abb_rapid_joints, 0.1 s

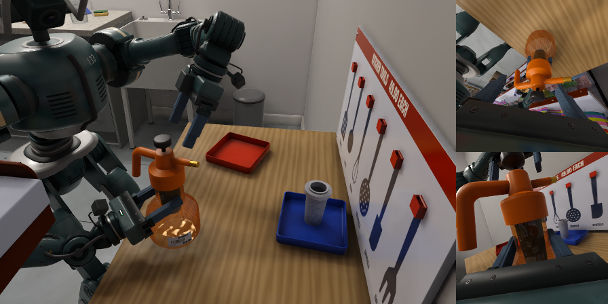R joints 43 58 -69 106 29 29 -147, 486 -101 125, 45 86 23, 89 -46 0, 62. L joints 107 2 -85 47 -53 100 104, 498 -52 266, -29 -37 -88, 78 -63 1, 100. Torso joints 300. Base. Camera 880 -526 604, -42 72 -55, 87 49 -1
T_ROB_R: MoveAbsJ [43.2,57.7,-68.5,106.1,29.0,29.5,-146.9], vmax, fine, tool0;
T_ROB_R: g_MoveTo 61.5;
T_ROB_L: MoveAbsJ [106.7,2.4,-84.9,47.0,-52.9,99.7,103.9], vmax, fine, tool0;
T_ROB_L: g_MoveTo 100.1;
Set_torso [300.1];
Set_base [0.0,0.0,0.0];

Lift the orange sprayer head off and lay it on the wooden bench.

T_ROB_R: MoveAbsJ [43.0,57.6,-68.5,106.0,29.2,29.6,-146.9], vmax, fine, tool0;
T_ROB_R: g_MoveTo 35.4;
T_ROB_L: MoveAbsJ [101.6,8.8,-82.7,52.0,-49.3,95.3,106.0], vmax, fine, tool0;
Set_base [-0.1,-0.2,0.0];
